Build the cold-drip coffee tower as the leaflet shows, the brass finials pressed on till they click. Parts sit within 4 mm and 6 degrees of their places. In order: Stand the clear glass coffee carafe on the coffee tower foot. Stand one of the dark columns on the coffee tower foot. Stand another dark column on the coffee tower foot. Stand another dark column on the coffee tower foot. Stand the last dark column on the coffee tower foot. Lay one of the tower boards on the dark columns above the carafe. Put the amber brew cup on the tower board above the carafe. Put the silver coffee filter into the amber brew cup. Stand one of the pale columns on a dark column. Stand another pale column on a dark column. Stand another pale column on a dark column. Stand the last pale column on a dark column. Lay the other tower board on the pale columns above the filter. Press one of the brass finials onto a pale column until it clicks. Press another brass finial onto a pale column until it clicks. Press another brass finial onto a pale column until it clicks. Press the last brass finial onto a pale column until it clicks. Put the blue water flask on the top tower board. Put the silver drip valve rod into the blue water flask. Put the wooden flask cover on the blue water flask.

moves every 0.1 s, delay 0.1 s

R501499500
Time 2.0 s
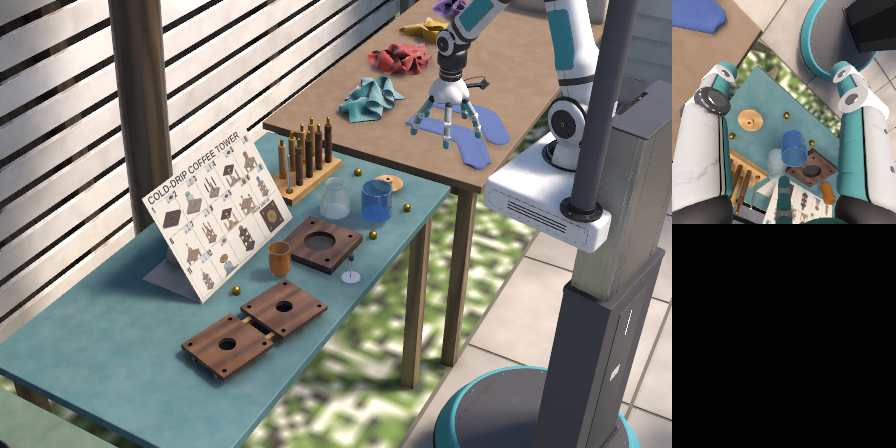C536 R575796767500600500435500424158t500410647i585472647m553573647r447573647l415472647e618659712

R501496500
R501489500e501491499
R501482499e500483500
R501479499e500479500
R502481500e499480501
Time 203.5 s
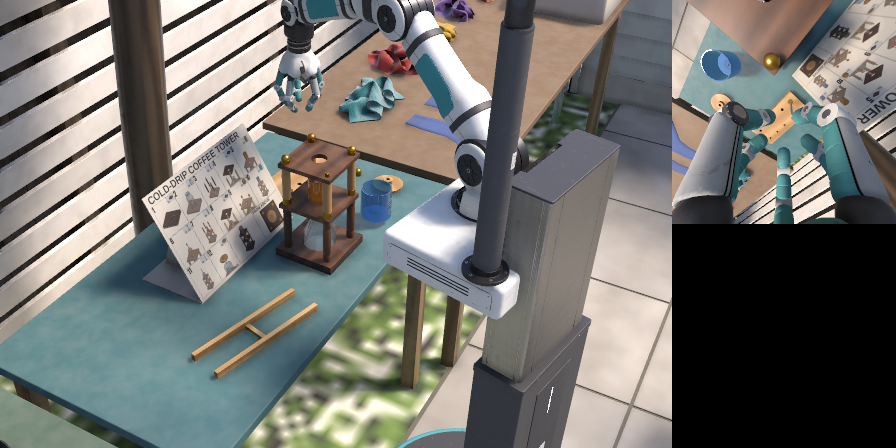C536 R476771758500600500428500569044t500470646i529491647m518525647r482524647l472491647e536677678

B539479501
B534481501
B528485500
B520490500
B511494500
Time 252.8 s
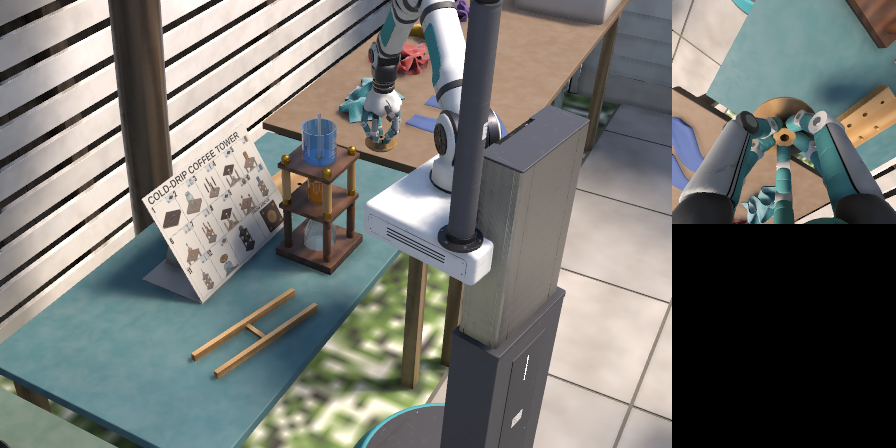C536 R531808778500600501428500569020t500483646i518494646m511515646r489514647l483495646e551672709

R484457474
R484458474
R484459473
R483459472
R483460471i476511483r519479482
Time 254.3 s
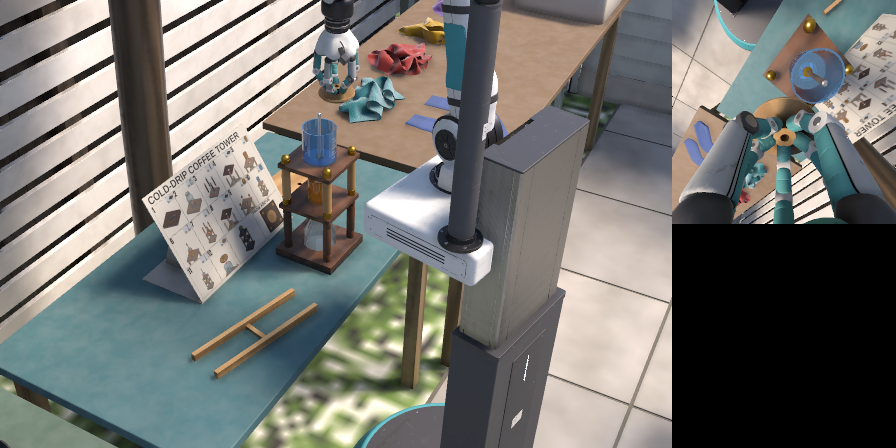C536 R499745729500600501428500569020t500483646i518494646m511515646r489515647l483495646e560644657

R482491471
R488505480t500519489r520480482l524505485
R493515488
R497515495
R500509499
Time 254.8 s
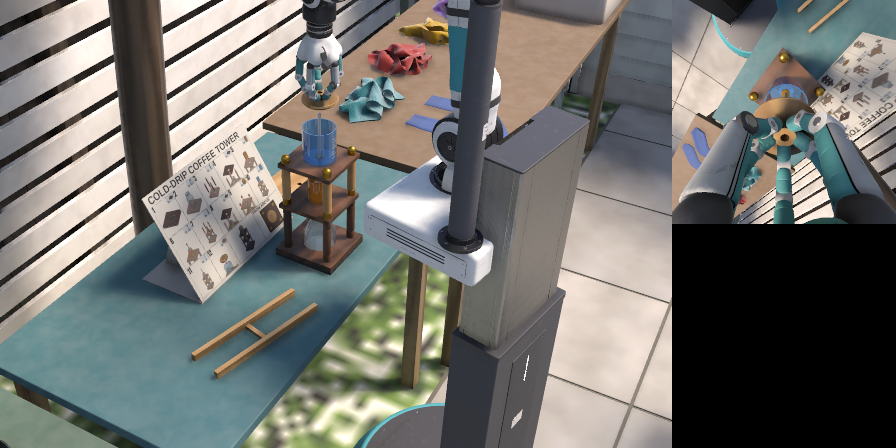C536 R490744715500600500428500569020t500483646i518494646m511515646r489515647l483495646e562643653

R502504500
hold
hold
Ri476512483l524504485
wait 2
R502500501
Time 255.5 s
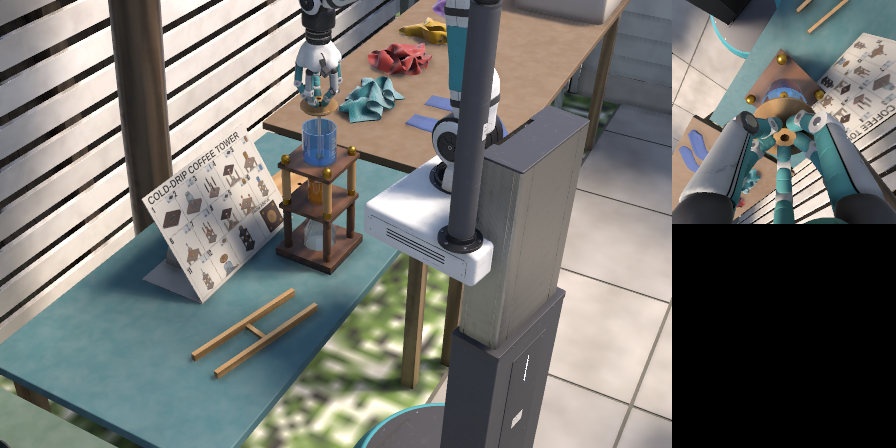C536 R490747715500600500428500569020t500483646i518494646m511515646r489515647l483495646e561644653

R503500502
hold
hold
R501499500
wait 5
R502502500
R502506499
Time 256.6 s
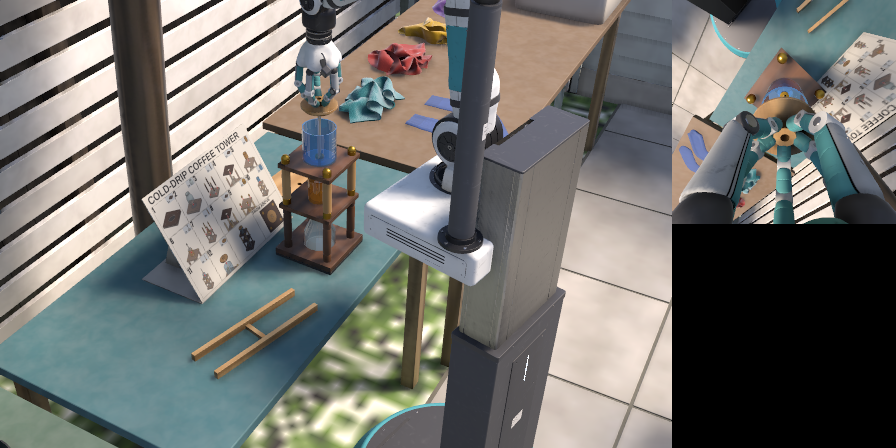C536 R490747715500600500428500569020t500483646i518494646m511515646r489515647l483495646e561644654

R501509500
R501511500
R501514500
R502515500
R502515500
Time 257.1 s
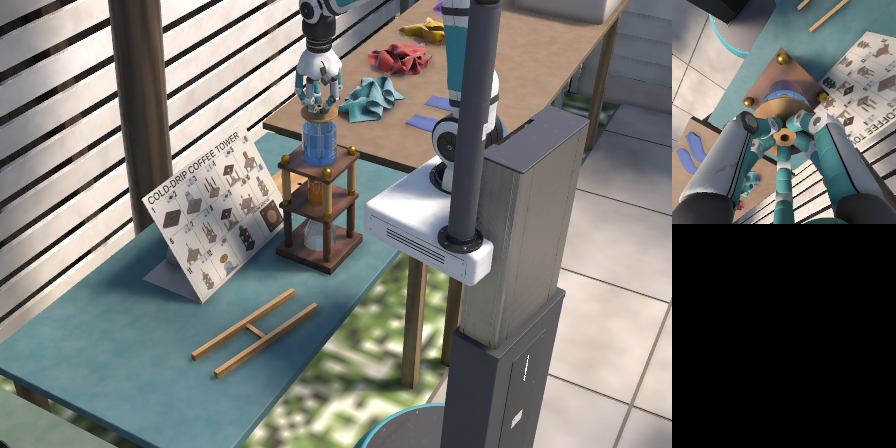C536 R490753715500600500428500569020t500483646i518494646m511515646r489515647l483495646e559644655

R501515500
R501511500
R502507500
R502506500i476513483m484477482r520480481l523504486
R502505500
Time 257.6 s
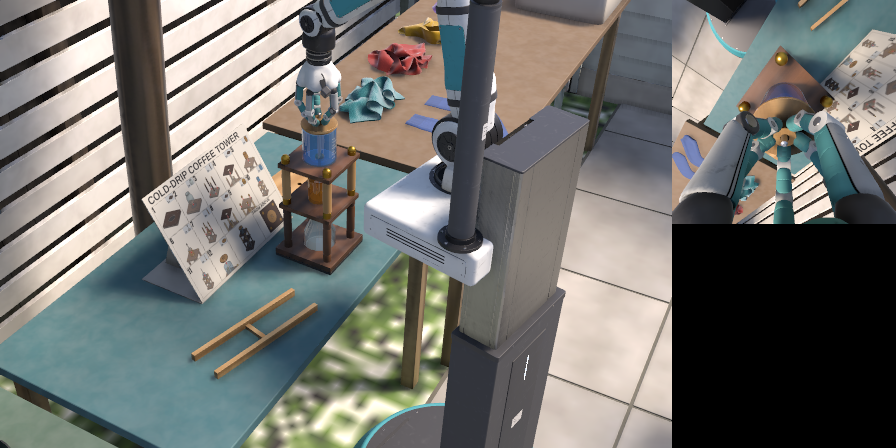C536 R490760715500600500428500569020t500483646i518494646m511515646r489515647l483495646e556645658

hold
R501501500
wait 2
R501500500
Rt500514492i481509488m487482487r515484487l518503490
Rt500505497i493504496m495494496r506494496l506501497
Rt500499500i501500500m501500500r500501500l500499500
Rl499500500
R502500501m501500500r500501500
Rt500499500i500500499m500501500
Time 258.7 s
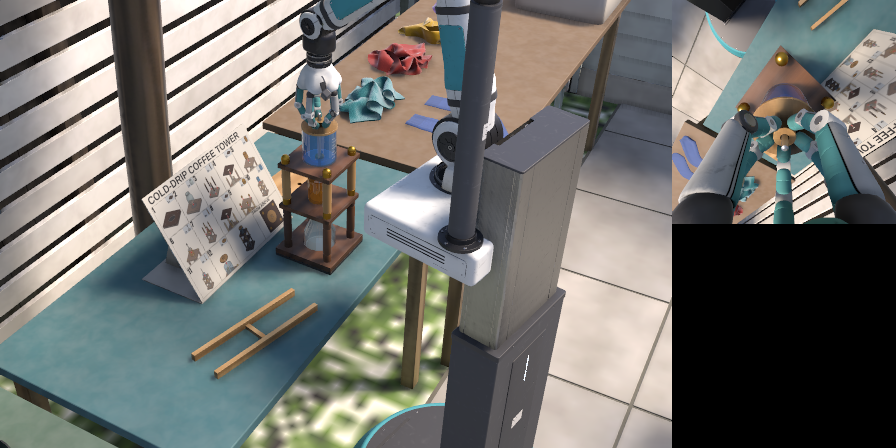C536 R490761715500600500428500569024t500481647i520493647m512517647r488516647l481494646e556645658

R501500500t500497499i502499499m501502499r499502499l498499499
Rt500493499i506498499m504506499r496506499l493497499
Rt500493500i507498500m504506500r495507500l492497500
Ri504499501m503504501r497504501l495498501
Ri501500501m501501501
hold
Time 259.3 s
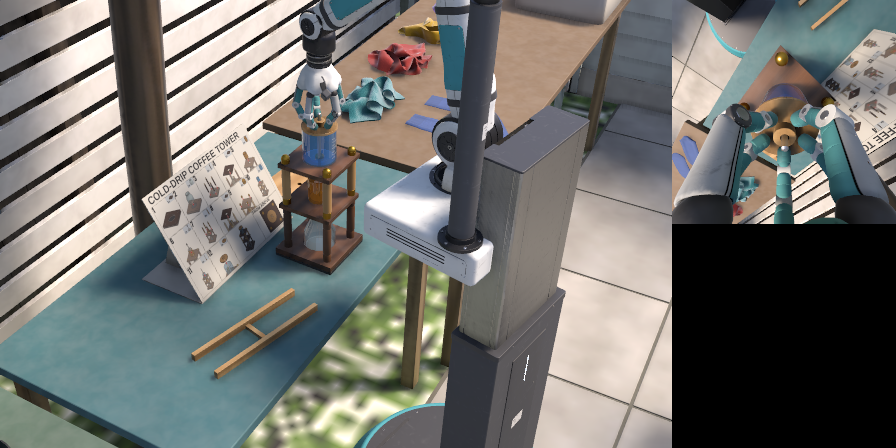C536 R490761715500600500428500569038t500473646i526491646m516522646r484522646l474492646e556645658

hold
R502492500t500496500i504499500m503504500r497503500l497499500
R502483500t500493500i507498500m506508500r495507500l493498500
R502471500t500490500i510497500m506509500r494509500l490497500
R502462500t500490500i511496500m506508500r494509500l489497500
R501458500t500491500i509497500m505507500r495507500l491497500
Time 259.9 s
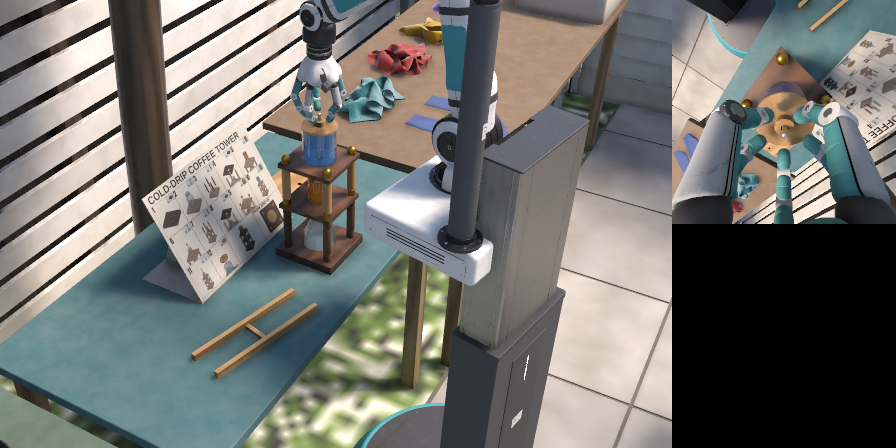C536 R490754715500600500428500569053t500466647i532490647m520528647r480528647l468490646e559644655

R501460500m503504500
R501466500
R501473501
R502482501
R502489500
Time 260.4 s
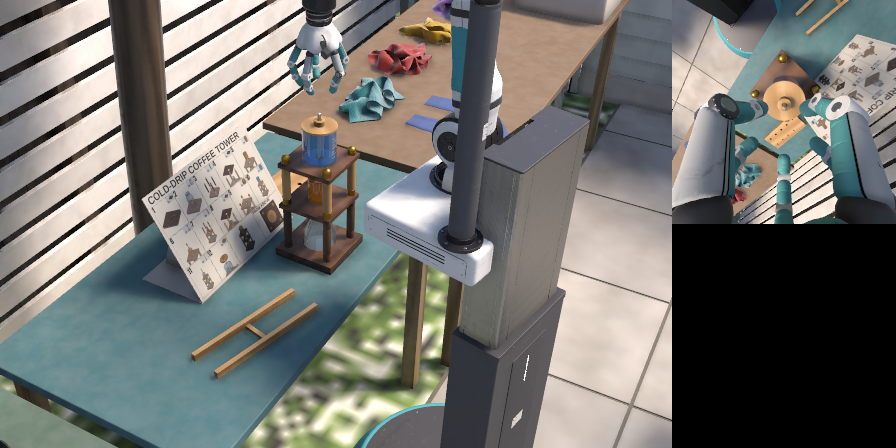C536 R490734715500600500428500569069t500457647i541487647m525534647r475535647l459487646e564643651

R501494500
hold
hold
hold
hold
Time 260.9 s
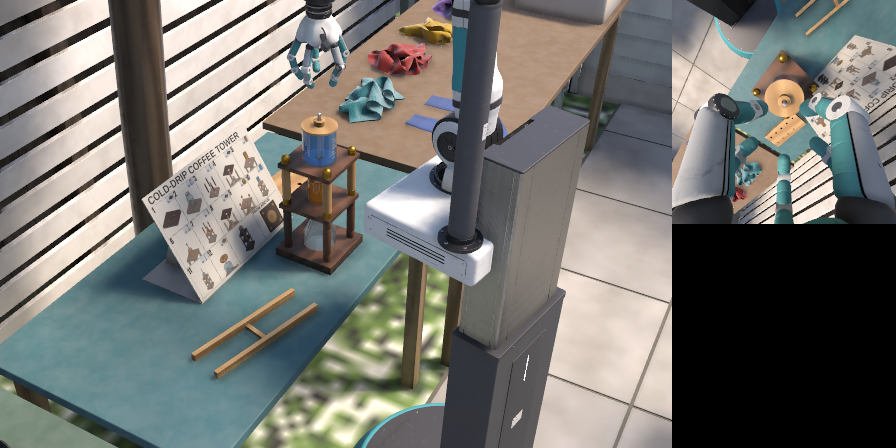C536 R490731715500600500428500569069t500457647i541487647m525534647r475535647l459487646e565643650

hold
hold
hold
hold
hold
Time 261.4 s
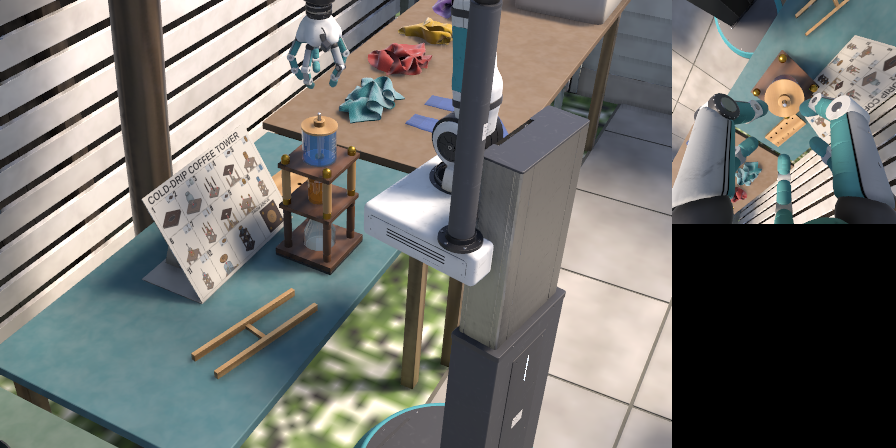C536 R490731715500600500428500569069t500457647i541487647m525534647r475535647l459487646e565643650

done
